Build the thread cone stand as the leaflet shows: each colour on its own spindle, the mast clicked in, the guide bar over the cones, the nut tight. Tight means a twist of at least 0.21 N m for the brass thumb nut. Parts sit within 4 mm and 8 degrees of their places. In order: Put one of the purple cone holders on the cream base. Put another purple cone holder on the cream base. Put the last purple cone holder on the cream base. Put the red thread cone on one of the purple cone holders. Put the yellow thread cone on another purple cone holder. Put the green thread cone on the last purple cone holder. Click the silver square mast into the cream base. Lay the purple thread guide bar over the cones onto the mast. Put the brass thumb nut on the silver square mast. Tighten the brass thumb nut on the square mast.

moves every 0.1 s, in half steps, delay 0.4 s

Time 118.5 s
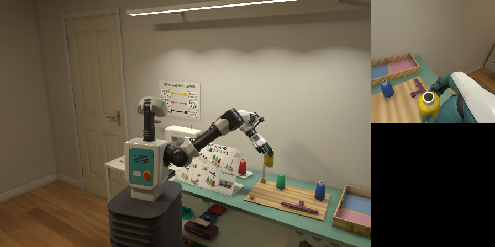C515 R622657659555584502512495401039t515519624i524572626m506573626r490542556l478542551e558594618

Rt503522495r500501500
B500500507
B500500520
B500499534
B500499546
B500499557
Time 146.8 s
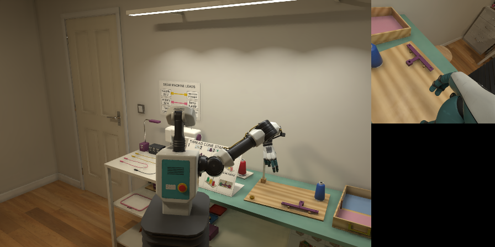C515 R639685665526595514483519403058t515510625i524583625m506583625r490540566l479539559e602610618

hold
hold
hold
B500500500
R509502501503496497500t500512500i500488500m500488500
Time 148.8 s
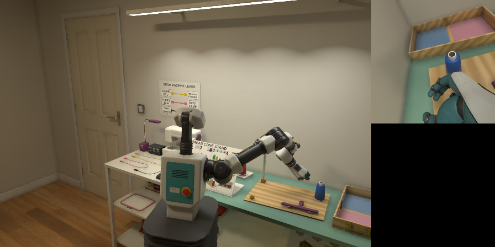C515 R681699673539565565561534429030t515525624i523569625m506569625r490540566l478539560e613616602

hold
hold
hold
hold
hold
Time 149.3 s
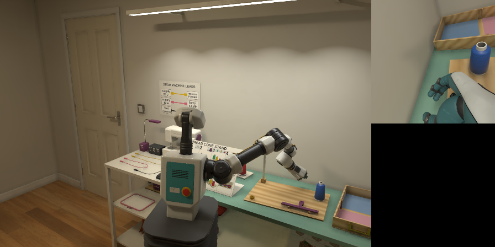C515 R679702682525560576580531448030t515525624i523570625m506570625r490540566l478539560e613618605

R496496495
hold
hold
R497496499
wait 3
R495494504502496499500
R491494516506488498500
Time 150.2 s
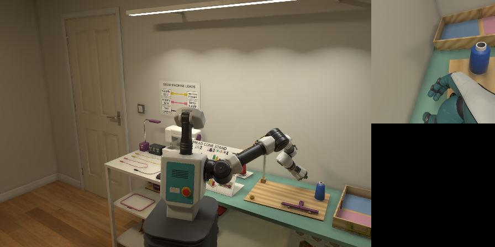C515 R679702682525560576580532448030t515525624i523570625m506570625r490540566l478539560e614618605

R488492529509478496500
R481490540514472497500
R475488546516464496500
R465486548516460496500
R458486547518456497500
R451484543518454497500
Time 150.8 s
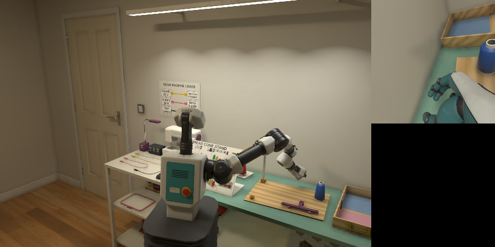C515 R677701687517556581585532459030t515525624i523570625m506570625r490540566l478539560e613619605

R448486536516454498500
R446486528516456498500
R448488521514462499500
R458488513511470500500
R466490507507478501500
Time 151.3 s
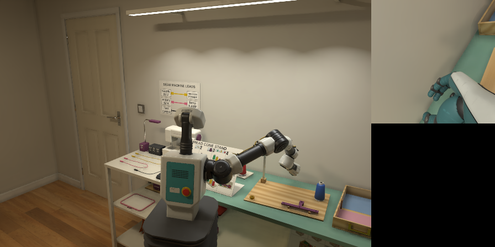C515 R667698700486544589594533498030t515525624i523570625m506570625r490540566l478539560e614621607

R479492502504486500500
hold
hold
hold
R490484497507488495500
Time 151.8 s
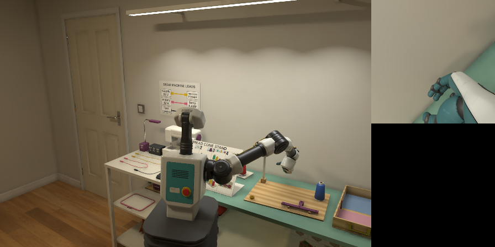C515 R656696704462535585591532527030t515525624i523570625m506570625r490540566l478539560e614622607

R483472494513472490500
R473458485520454486500
R464452474523444482500
R459450456525438481500
R457454442523438482500
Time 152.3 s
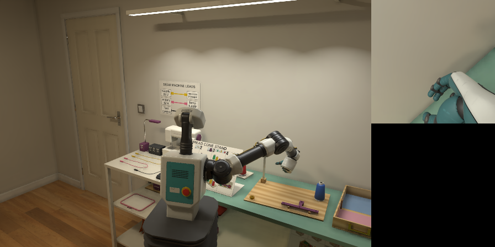C515 R654694704456533584589529535030t515525624i523570625m506570625r490540566l478539560e615623607

R464464441517448484500
R473474453513462489500
R483484472509478494500
hold
hold
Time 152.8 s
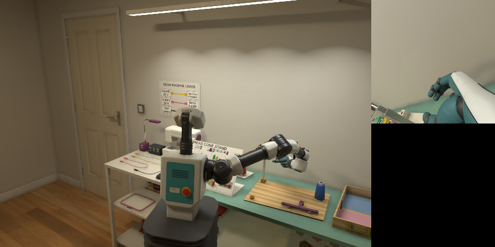C515 R644683693425529559563506577030t515525624i523570625m506570625r490540566l478539560e617626602

hold
R497496497
R489500504
R474506517
R458514530
R448518536499500498500
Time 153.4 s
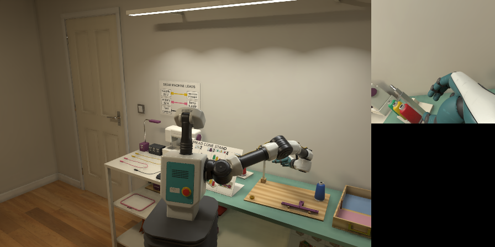C515 R642681688418529550552500585030t515525624i523570625m506570625r490540566l478539560e618627601

R448520536
R455516529
R470510516
R484500504500500500500
hold
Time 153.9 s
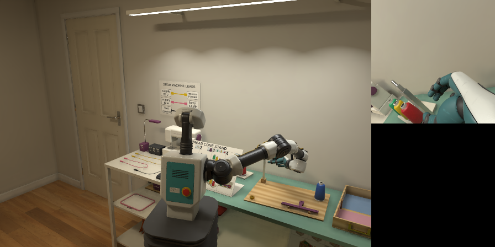C515 R635685694418529550552500585030t515525624i523570625m506570625r490540566l478539560e616626605

hold
R497496499
Rt501508500i498493500m498493500
R497496499t501510500m497491500
Rt501509500i498493500m498490500
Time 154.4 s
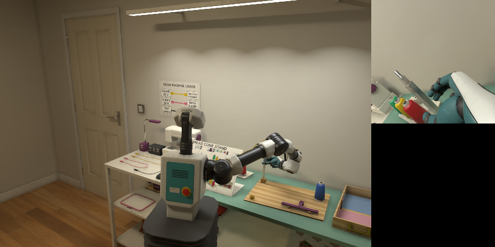C515 R628688698418529549552500586030t515525624i523570625m506570625r490540566l478539560e615626609

Ri499494500
hold
Rt500502500
Rt499503499m500497499
Rt499504499i500498500
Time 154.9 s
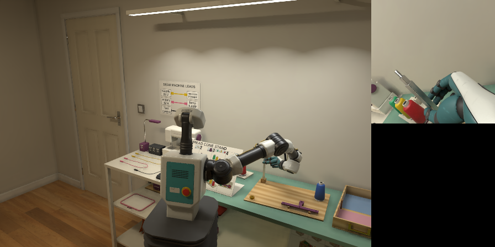C515 R628688698418529549552500586012t516534625i521562625m504560626r490540566l478539560e615626609

Rt499505498i500497499m500496498
Rt499506498i501496499m501496498
hold
Rt499507498m501496498
Rt499508498i499497499
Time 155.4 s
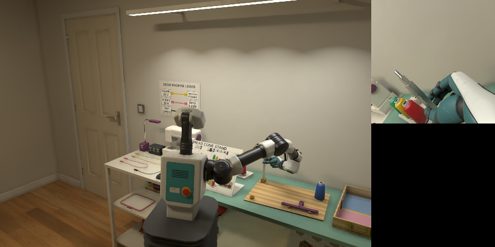C515 R628688698418529549552500586009t516534625i521559626m504559626r490540566l478539560e615626609

hold
R497486499
R497468499
R497452497
R497442497
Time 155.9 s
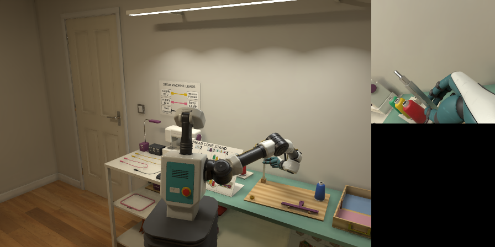C515 R628688698418529549552500586008t515535624i521558625m505558625r490540566l478539560e615626609

R501432502500502500500
R510418509502506499500
R525416520506514500500
R545428536510526498500
R551446542511530500500
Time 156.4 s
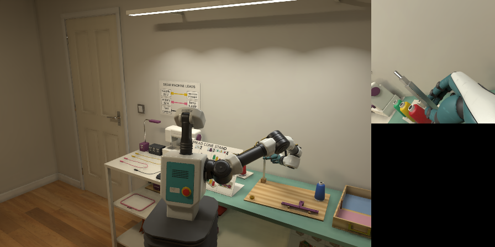C515 R628678698418529550552500585008t515535624i521558625m505558625r490540566l478539560e615621605

R542460535511524500500
R525474520506516500500
R509486507
hold
hold
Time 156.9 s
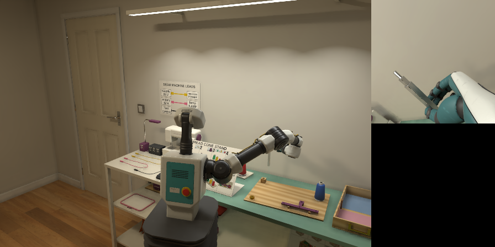C515 R639661707429526565566495575008t515535624i521558625m505558625r490540566l478539560e613616603

hold
B501503501
B505513504
B511526509
B516539514
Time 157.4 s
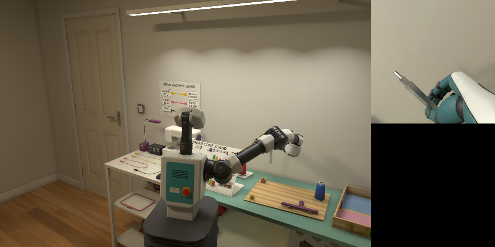C515 R641659709432525569570493571008t515535624i521558625m505558625r490540566l478539560e612615605

B519548518
B521554520
B521554520
B520551519
B518543516
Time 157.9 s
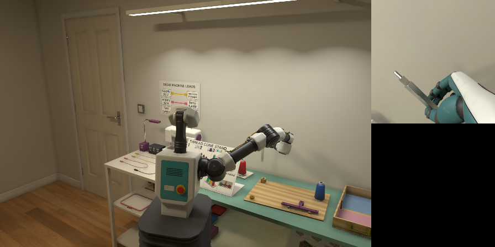C515 R630659719430524567568493573008t515535624i521558625m505558625r490540566l478539560e603615615

B514533512
B508521508
hold
hold
hold
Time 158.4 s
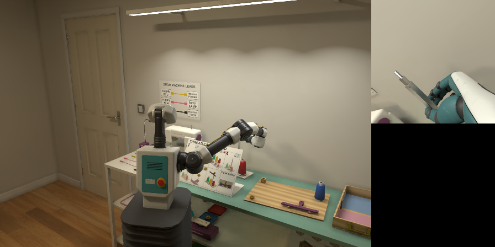C515 R592659748425525562562493578008t515535624i521558625m505558625r490540566l478539560e577616640

hold
hold
hold
hold
hold
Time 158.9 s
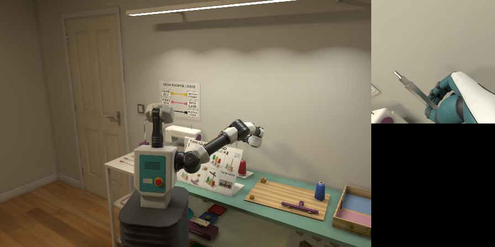C515 R590660750425524561562493579008t515535624i521558625m505558625r490540566l478539560e572616644

hold
hold
R501510498498504501500
R506524498494506500500
R512540499492510500500
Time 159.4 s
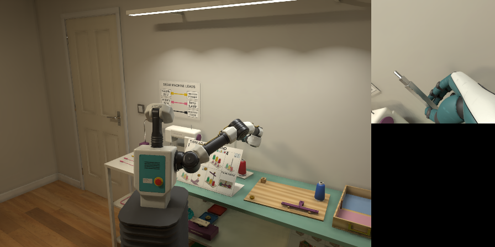C515 R589659751425525561561493579008t515535624i521558625m505558625r490540566l478539560e571615645

R516544500492510500500
R514542498492510500500
R510528497494508500500
R501512498
hold
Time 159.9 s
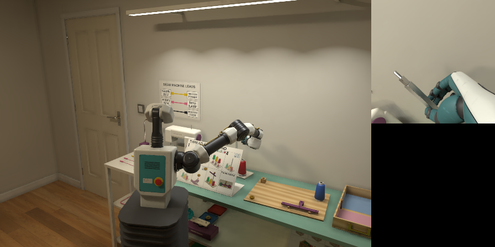C515 R591666751428527564565497576008t515535624i521558625m505558625r490540566l478539560e572617645

hold
hold
hold
hold
hold
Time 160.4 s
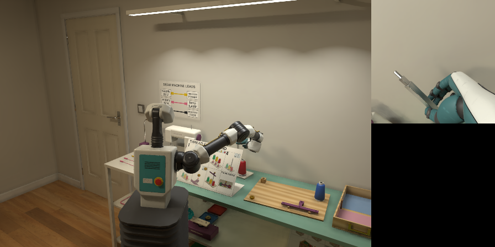C515 R593672752430529566569500573008t515535624i521558625m505558625r490540566l478539560e572619647

R496496499
hold
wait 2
R497504497501498502500
R497514497501496504500
R497518497
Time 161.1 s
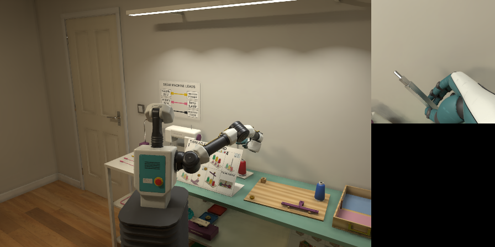C515 R593672752430529566568500573008t515535624i521558625m505558625r490540566l478539560e572619647

R498514499
R497512497502500499500
R497512497
R497506497
hold
hold
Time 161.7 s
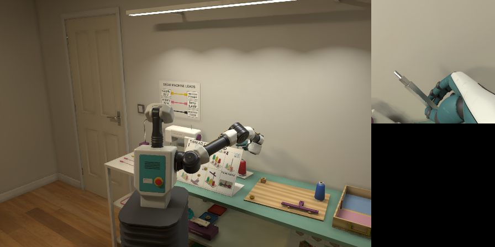C515 R593676752429528564567501574008t515535624i521558625m505558625r490540566l478539560e572622649

R498506499500498500500t501507498i502497499m501498499
R498520499t502522492i501490496m501491496r500500497l501500498
R498528499500496500500t504535483i499483493m500484492l501500497
R497524497500496500500t505538479i497480491m499482490r500500497
R497520497m499481490r500500497l501500497
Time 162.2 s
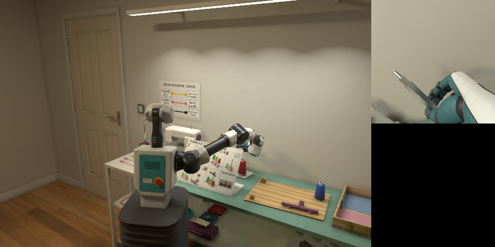C515 R593678752429527564567500574008t515535624i521558625m505558625r490540566l478539560e572624650

R497518497500498500500r500500497
R498516499t503537480r500500497l500500498
R498512499r500500497l500500498
R497514497
R497518497r500501497l500501498
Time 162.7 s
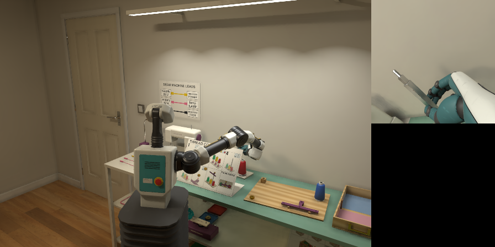C515 R593685752427527562565500576006t517537624i525558625m507558625r490540562l479539556e572628653

hold
hold
Ri494479491r499501499l500501499
hold
R497512497
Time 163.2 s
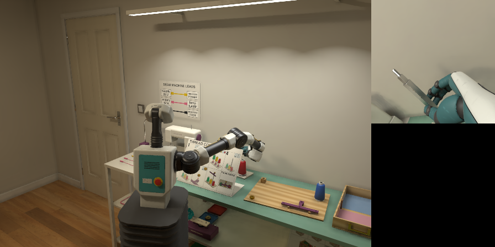C515 R593687752426527562564499576006t518537624i525558625m505558625r491541558l479540553e572631655

R495506497i490479489r500501499l500501499
R495498497
R495492497
R497488497
R497486497i497480491r500501500
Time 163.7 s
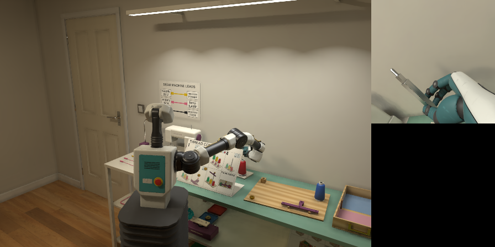C515 R593688752426527562564500576005t521536624i530557625m505557625r490542557l478541552e572632655

hold
hold
hold
hold
R497482497
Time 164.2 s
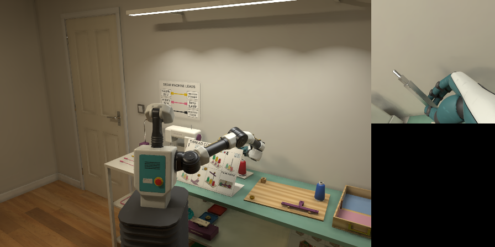C515 R593687752426528562564500577006t516537624i521557625m505558625r490543556l478542551e572630654

R497474497
R499466496
R499462496
R498466494
hold
R498502499
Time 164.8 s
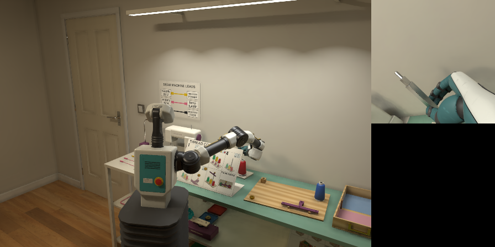C515 R593686752426528562564501576006t513537624i520558625m505558625r490543556l478542551e572629653

hold
hold
R497512497
R496522495
R497524497
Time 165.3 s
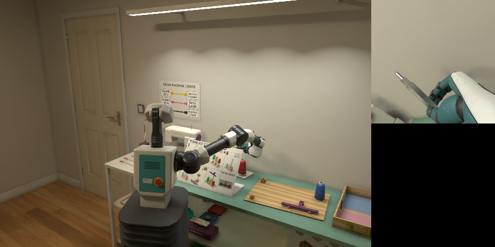C515 R593681752427527562565500576006t512537624i520557625m505557625r490543556l478542551e572626652

R497520497t507538479i500481491m500482490
R497516497
R497518497
R497522497
R497526497
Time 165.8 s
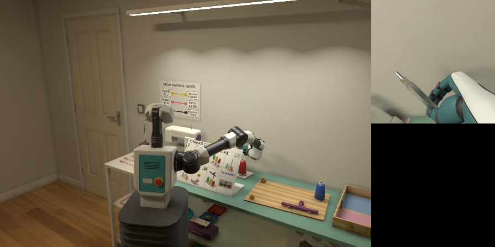C515 R593685752426527562564500576006t513537624i520557625m505557625r490543556l478542551e572629654

Rt503537479
Rt504538479
hold
hold
R497510497
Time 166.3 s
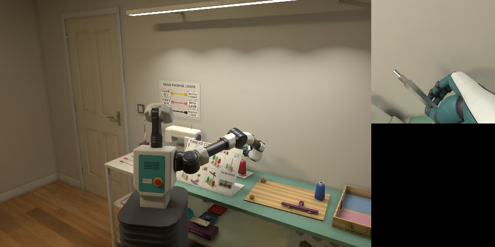C515 R593687752426526562565499576005t517537624i523558625m504558625r490543556l478542551e572632655

R497500497
R497492497
R497486497
R497486497
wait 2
Rt502520492i499490496m501490495
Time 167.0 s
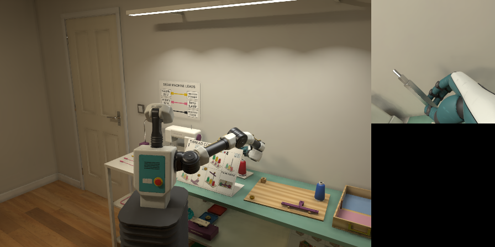C515 R593687752426527562564500577005t517537624i523558625m504558625r490543556l478542551e572631655

Rt501500500i500499500m500499500
Rt500498500i500502500m500502500
Rt501497500i500504500m499504500
Rt501490500i500511500m500510500r500499502l500499501
Rt500478499i500523499m501522499r500500504l500500503
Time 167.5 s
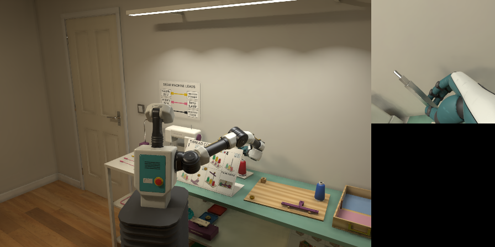C515 R593687752426528562564500576006t516537624i523558625m504558625r490543556l478542551e572629654

Rt499482500i501517500m502517500r500499504l500499503
Ri501509500r500498506l501498506
R497496497m502501500r500498505
Rr500499504l500500503
Rl500500502
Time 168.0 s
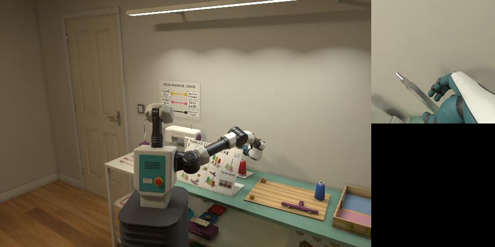C515 R593685752426527562564500576040t516520624i523575625m504575625r490543559l478541553e572629654

Rr500500502
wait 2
R506492490
R523482477
R543468461502502501500
R562452448505504505500
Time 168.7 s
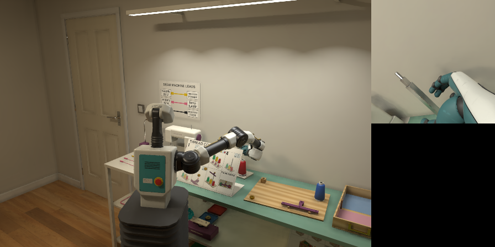C515 R593686752426527562564500576051t515514624i524580625m506579625r490540566l478539559e572629654

R572434445515512517500
R572418453530524533500
R572410459540532547500
R575410456545534552500
R579416449545534552500
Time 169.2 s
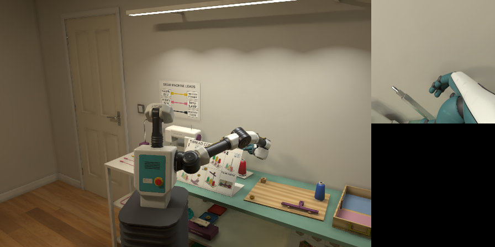C515 R604679744427524564566500575051t515514624i524579625m506579625r490540566l478539559e575629648

R583422440545532552500
R585430431547532551500
R583442425547530551500
R585452418547528551500
R584464413547526551500
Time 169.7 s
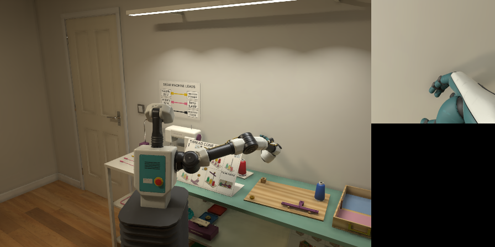C515 R626655733450470581583509555051t515514624i524579625m506579625r490540566l478539559e582632632

R581476411545526550500
R574490413544524548500
R558498426538518539500
R540502443526514528500
R521498463515508517500
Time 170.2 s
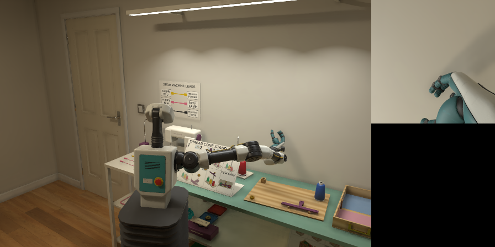C515 R651642712495425566587529540051t515514624i524579625m506579625r490540566l478539559e585639618

R505496482508504508500
hold
R495494497500500500500
hold
hold
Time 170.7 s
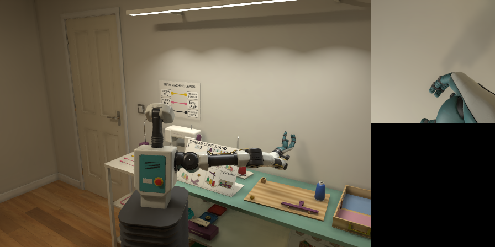C515 R664642697524414545582543538051t515514624i524579625m506579625r490540566l478539559e586645611

hold
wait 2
R493492496
hold
R495494495
hold
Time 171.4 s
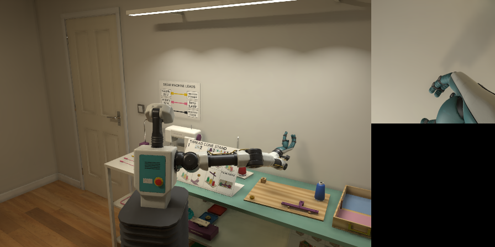C515 R665642697525414544582543538051t515514624i524579625m506579625r490540566l478539559e586645610

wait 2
R501498489503502503500
R512504476512504515500
R525518456525506530500
R535534439539508543500
R539554431549510557500
